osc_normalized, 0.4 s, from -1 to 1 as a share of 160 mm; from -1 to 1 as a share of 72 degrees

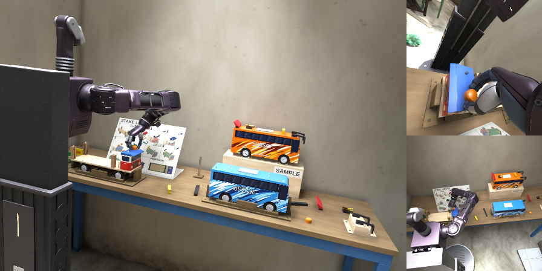R 436 -110 951, 0 1 -100, -81 58 1, 29, tips 13 19 104, 20 60 105, 5 60 105, -8 34 55, -18 33 49. Base. Camera -913 -806 1358, 95 24 -20, 27 -96 11

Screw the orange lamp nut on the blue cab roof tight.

[0.001, 0.004, 0.003, 0.001, -0.004, 0.124, 0.52, 0.000, 0.016, -0.005, 0.000, -0.008, 0.000, 0.000, -0.004, 0.000, 0.000, 0.000, 0.000, 0.000, 0.000, 0.000, 0.000, 0.000, 0.000]
